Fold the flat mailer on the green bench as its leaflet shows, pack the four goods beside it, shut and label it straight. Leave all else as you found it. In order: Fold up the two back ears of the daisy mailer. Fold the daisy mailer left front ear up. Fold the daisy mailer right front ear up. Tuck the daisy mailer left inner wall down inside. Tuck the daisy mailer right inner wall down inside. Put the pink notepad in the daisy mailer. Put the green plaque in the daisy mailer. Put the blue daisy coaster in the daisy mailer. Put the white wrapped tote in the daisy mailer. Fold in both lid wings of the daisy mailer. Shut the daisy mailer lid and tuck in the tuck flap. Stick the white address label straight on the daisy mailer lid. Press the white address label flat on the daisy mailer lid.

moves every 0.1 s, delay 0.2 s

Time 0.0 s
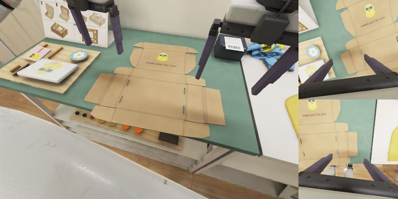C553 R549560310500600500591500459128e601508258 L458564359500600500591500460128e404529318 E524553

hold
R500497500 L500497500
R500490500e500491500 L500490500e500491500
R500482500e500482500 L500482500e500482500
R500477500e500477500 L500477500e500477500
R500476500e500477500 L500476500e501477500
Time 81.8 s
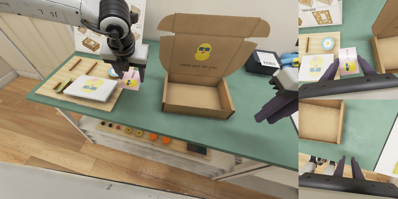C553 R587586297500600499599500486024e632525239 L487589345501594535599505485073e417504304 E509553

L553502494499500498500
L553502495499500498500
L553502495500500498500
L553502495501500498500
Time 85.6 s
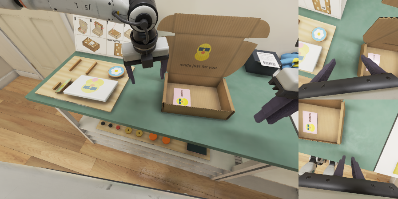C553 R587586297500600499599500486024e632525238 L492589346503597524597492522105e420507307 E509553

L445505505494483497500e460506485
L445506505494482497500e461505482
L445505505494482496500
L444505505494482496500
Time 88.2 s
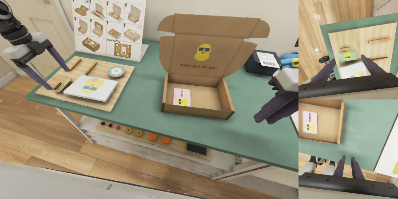C553 R587587297500600499599500486024e632525239 L400598354515599498528497596105e377522281 E509553

L500525498497499502500
L500525499
L501516500
L500507499
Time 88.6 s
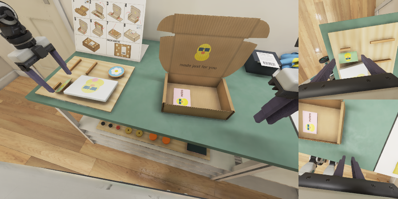C553 R587587297500600499599500486024e632525239 L400604353513599496527501596105e378524284 E509553

hold
hold
L500500501500500500475
hold
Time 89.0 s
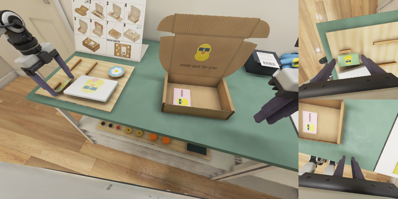C553 R587587297500600499599500486024e632525239 L400607353513599496527500596105e378525284 E509553

L500500500
hold
hold
L500500500500500500493
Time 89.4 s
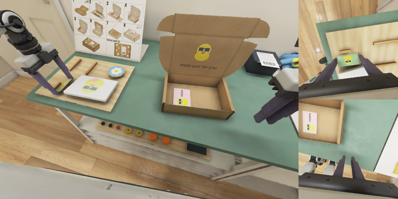C553 R587587297500600499599500486024e632525239 L400607353513599496527501596084e378525284 E509553

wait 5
L499500500
hold
hold
hold
L506481499
L515464498
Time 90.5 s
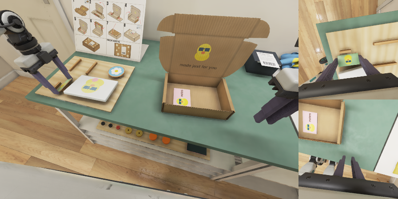C553 R587587297500600499599500486024e632525239 L400607353513599496527501596084e378525284 E509553

L529468496502505501500
L541483495503511502500e505487503
L548492495504515503500e508489507
L551494495505517503500e510492510
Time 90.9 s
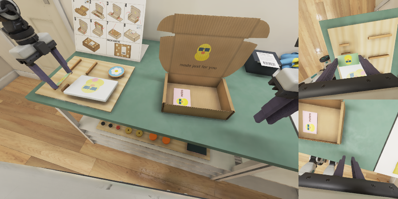C553 R587587297500600499599500486024e632525239 L409596352512599497532499595084e379520283 E509553

L551496495505518503500e512491511
L551496495506518503500
L550496495506518503500
L551495495505518503500
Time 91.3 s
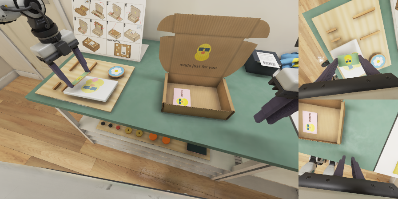C553 R587586297500600499599500486024e632525239 L431594350506600503555494583084e384516288 E509553

L551496495505518503500
L551496495506518503500
L551496494506517503500e529488517
L551496494506517503500e533487517
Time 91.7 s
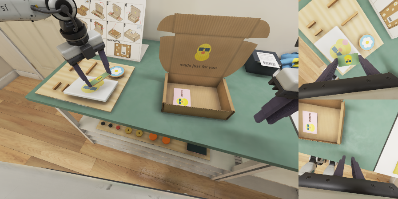C553 R587586297500600499599500486024e632525239 L453592348503599510576492565084e394512296 E509553

L551496494505518503500
L551496495505518503500
L551497495506518503500
L551499495506518503500
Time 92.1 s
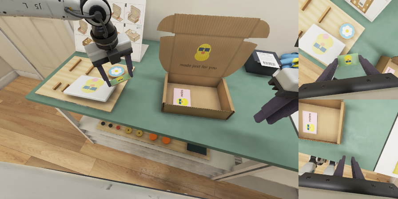C553 R587587297500600499599500486024e632525239 L475590345501598518591492541084e410508303 E509553

L551500495506518503500e542496510
L552501495506518503500e544495507
L552501495506518503500
L551501496506518503500
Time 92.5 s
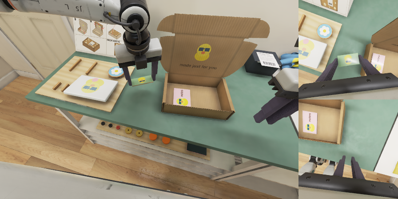C553 R587586297500600499599500486024e632525239 L498590343502597526599494515084e429506308 E509553

L551501496505516503500
L551501495504513502500
L551501495503507501500
L546502495
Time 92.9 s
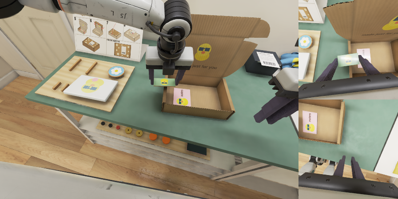C553 R587586297500600499599500486024e632525239 L520590341504595532599500490084e448507309 E509553

L529501497
hold
L500500500
L499500500500500499500
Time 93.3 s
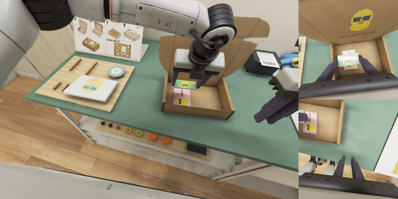C553 R587586297500600499599500486024e632525239 L536591339504594534599501486084e460510307 E509553

hold
L499503500
L499516500
L500531501
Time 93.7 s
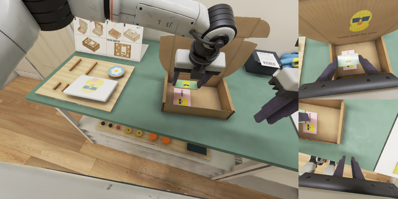C553 R587586297500600499599500486024e632525239 L536591339505594534599500486084e460510307 E509553

L501537501
L500535500
L500525499
L500514500500500500510e503505500
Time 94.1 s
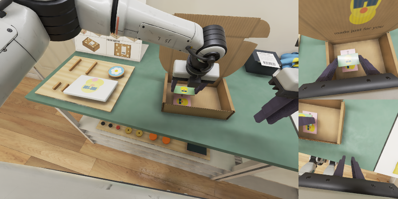C553 R587586297500600499599500486024e632525239 L536604339505594534599500486084e462517308 E509553

L500505500500500500509e502499499
L500501500
hold
hold
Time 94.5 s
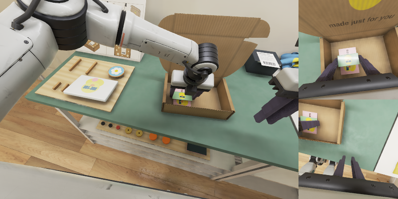C553 R587586297500600499599500486024e632525239 L536609339505594534599500486093e463518308 E509553

hold
L500483500
L499467500
L497461500
L493465500499500500515
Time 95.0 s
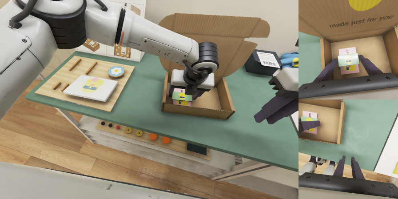C553 R587586297500600499599500486024e632525238 L536604339505594534599500486093e461515308 E509553

L482473501498496500500
L471484501497491501500
L466493501494483501500
L464498501491477500500
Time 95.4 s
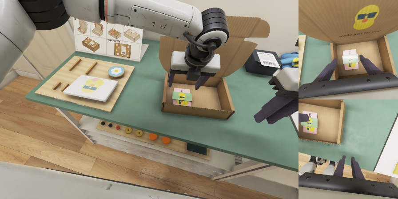C553 R587586297500600499599500486024e632525239 L530591339504594533599499490105e454508308 E509553

L464500501490474499500
L463501502491473498500
L464500502491474498500
L464500502491474497500e473500501
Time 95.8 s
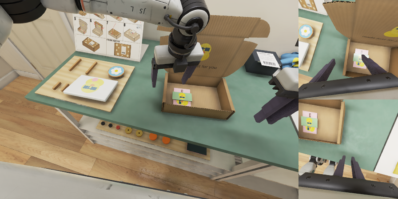C553 R587586297500600499599500486024e632525239 L515590340496598520597499524108e444508309 E509553

L464500503492474496500
L463500504492474495500
L464502507492474494500
L466502513493474494500
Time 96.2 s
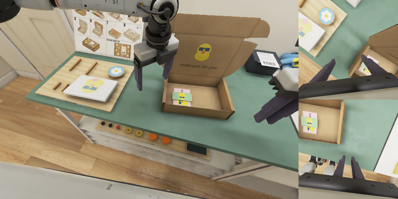C553 R587586297500600499599500486024e632525239 L499590341496600506580499560108e431509309 E509553

L469503520494474493500
L472505526495474493500
L473506529496474492500
L474505530497474491500
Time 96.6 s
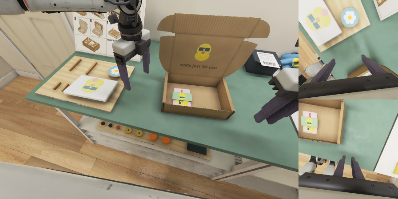C553 R587586297500600499599500486024e632525239 L484591348507600496550500586108e418514308 E509553

L474505531498474491500e481508495
L474505531499474491500
L474506530500475491500
L473506530501475491500
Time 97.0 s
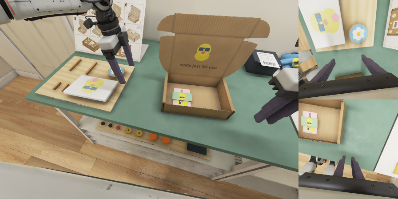C553 R587586297500600499599500486024e632525238 L473593361521598497513500599108e409518306 E509553

L473505531502474491500
L475505528502475492500
L485503517502485495500
L495501506
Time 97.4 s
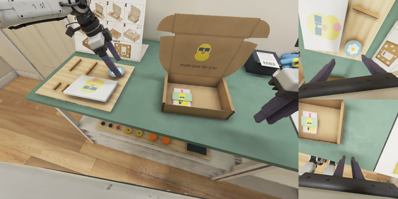C553 R587587297500600499599500486024e632525238 L461596374533594509474500597108e401523303 E509553

hold
L500500500500500500500
L500502500
L500514501
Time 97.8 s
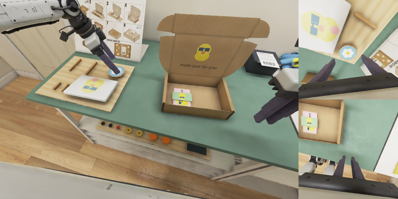C553 R587587297500600499599500486024e632525239 L459596377535593513466500594108e400523303 E509553

L501525501
L501524501
L500516500
L500508500
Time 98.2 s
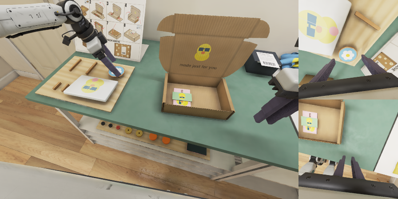C553 R587587297500600499599500486024e632525239 L459603377536593512466500594108e401527303 E509553

hold
L500500500
L500500500500500500473
L500500500
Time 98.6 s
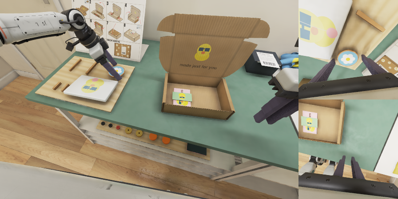C553 R587587297500600499599500486024e632525239 L459606378536593513466500594108e401528304 E509553

hold
hold
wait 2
L500500500500500500493
hold
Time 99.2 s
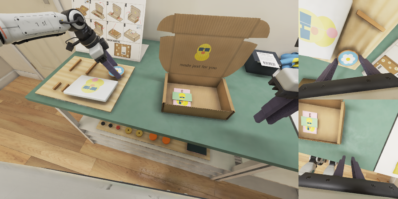C553 R587587297500600499599500486024e632525239 L459606377536593513466500594085e401528304 E509553

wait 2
L504479495
L510461488e494477494
L519464475500504501500
L528481464499508501500
L532490459499510500500
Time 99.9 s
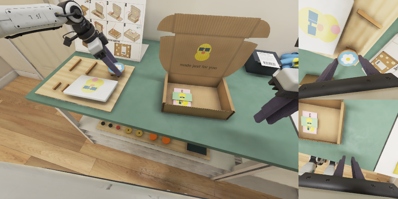C553 R587586297500600499599500486024e632525239 L462596374536593513466499594085e399521301 E509553

L533492458499510499500
L534492458500510499500
L535493459500510500500
L538494464499510500500e514490506
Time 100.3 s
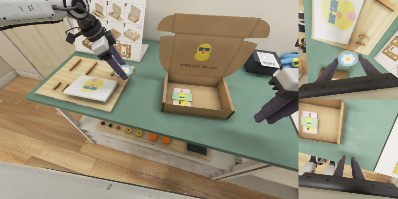C553 R587586297500600499599500486024e632525239 L476591356536593508480500598085e397517300 E509553

L543496470499510500500e521491510
L548499479499511500500e531495515
L551500487500510499500
L553501492500510499500
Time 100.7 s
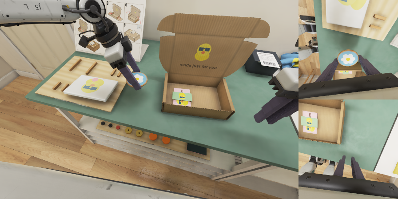C553 R587586297500600499599500486024e632525239 L493589341537593502495500600085e407514304 E509553

L553502493500510499500
L553501493500510499500
L552501492501510500500
L552501492501510500500
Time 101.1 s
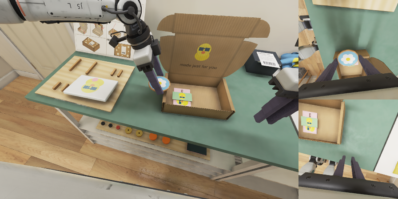C553 R587586297500600499599500486024e632525239 L516590338537593495511501599085e426516311 E509553

L553501493501509499500e552505502
L553502493500509499500
L552501493500508499500
L552501493501505499500
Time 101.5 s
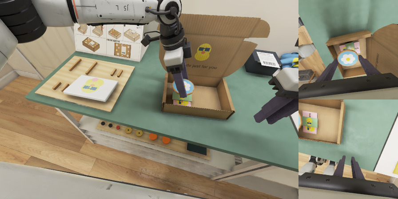C553 R587586297500600499599500486024e632525239 L539590334536593490526501597085e450519312 E509553

L549501494
L531501496501500500500
hold
hold
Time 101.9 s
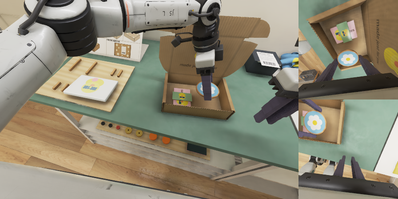C553 R587586297500600499599500486024e632525239 L561591331535593487532501595085e470523306 E509553

hold
hold
hold
L500516501
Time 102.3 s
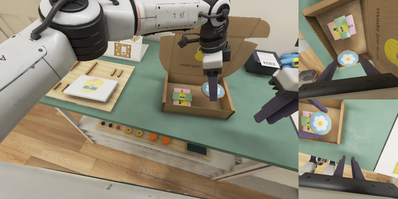C553 R587586297500600499599500486024e632525239 L561591331535593488532500595085e470523307 E509553

L501533501
L501541500
L500537500
L499526500
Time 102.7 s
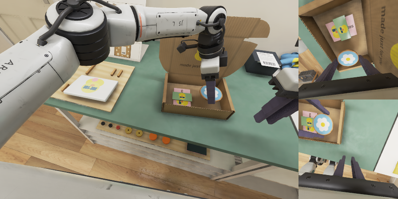C553 R587586297500600499599500486024e632525239 L562600331535593488532500595085e471529307 E509553

L500514500500499500510
L500506501
L500502500500500500500
hold
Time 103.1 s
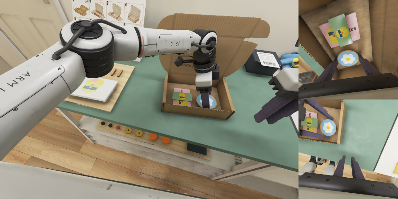C553 R587586297500600499599500486024e632525239 L562610331536593488531500595085e471534307 E509553

hold
hold
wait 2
L503484504
L506468508
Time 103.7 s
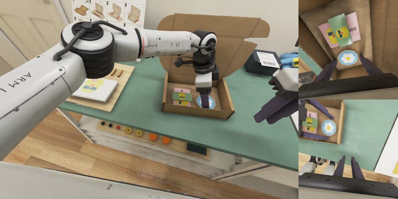C553 R587586297500600499599500486024e632525239 L562610331536593488531500595095e471534307 E509553

L508461508
L506463508500499500460
L496465509501494500460
L485470509501487499460
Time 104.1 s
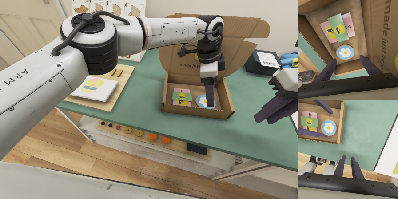C553 R587586297500600499599500486024e632525239 L564597334535593488531500595095e476528304 E509553

L472480508501481498500e453471515
L463491504501478498460e445470512
L457496502500476498465e445469506
L455497501500474498500e449471500
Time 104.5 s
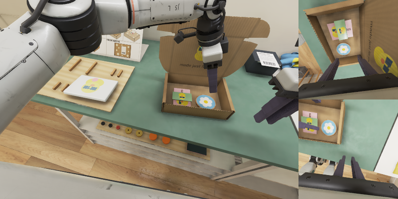C553 R587586297500600499599500486024e632525238 L556586338539592498510498600055e458515309 E509553

L454497500500473498500e455470495
L454498499500474498500
L454498499500474498500
R499500501501500499506 L454498499501473499500
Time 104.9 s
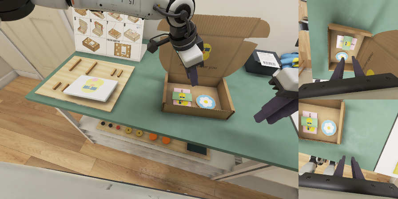C553 R587586297500600499599500486024e632525239 L536585339540591515471497596030e438502307 E509553

R485498510506500499500 L454498498501473499500
R467495522513500498500 L455498497500473498500
R457494529516500497500 L454498497500473498500
R455494530517500497500e486490531 L454498497501473499500e478490487
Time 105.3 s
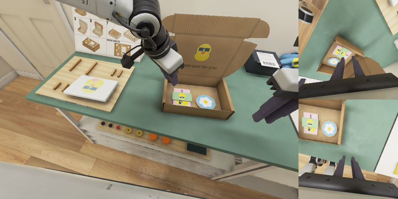C553 R582586301501600505599500485029e631525243 L516584338533589532436497577030e426490300 E509553

R456495530518500498500e483489532 L455497497501473499500e474501492
R456494530518500498500 L456497497501473498500e475504494
R456494529517500498500 L456498496501473498500e479501493
R457495528517500498500 L458499495501474499500e480506495
